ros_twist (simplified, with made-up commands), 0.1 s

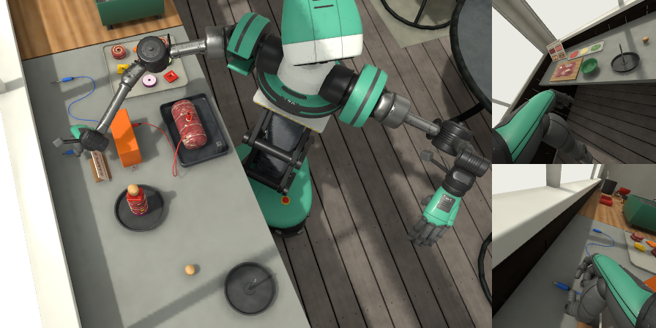R 527 -609 33, 29 -24 -92, -68 -73 -2, 13, tips 17 27 106, 17 67 108, 6 44 74, -10 40 66, -22 39 60. L 356 478 334, 0 0 -100, -100 0 0, 96, tips 15 12 123, 21 -106 124, 4 -106 125, -13 -107 122, -28 -104 102. Base. Camera 947 114 1422, -42 -11 -90, -44 89 10

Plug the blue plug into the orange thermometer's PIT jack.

right_twist: {linear: {x: 0.025, y: -0.021, z: -0.037}, angular: {x: 0.00, y: 0.00, z: 0.00}}
right_gripper: {position: 0.013}
right_thumb: {thumb_x: 0.000, thumb_y: 0.000, thumb_z: 0.000}
right_index: {index_x: 0.000, index_y: 0.000, index_z: 0.000}
right_middle: {middle_x: 0.000, middle_y: 0.000, middle_z: 0.000}
right_ring: {ring_x: 0.000, ring_y: 0.000, ring_z: 0.000}
right_little: {little_x: 0.000, little_y: 0.000, little_z: 0.000}
left_twist: {linear: {x: 0.000, y: 0.000, z: 0.000}, angular: {x: 0.00, y: 0.00, z: 0.00}}
left_gripper: {position: 0.096}
left_thumb: {thumb_x: 0.000, thumb_y: 0.000, thumb_z: 0.000}
left_index: {index_x: 0.000, index_y: 0.000, index_z: 0.000}
left_middle: {middle_x: 0.000, middle_y: 0.000, middle_z: 0.000}
left_ring: {ring_x: 0.000, ring_y: 0.000, ring_z: 0.000}
left_little: {little_x: 0.000, little_y: 0.000, little_z: 0.000}
cmd_vel: {linear: {x: 0.000, y: 0.000}, angular: {z: 0.00}}
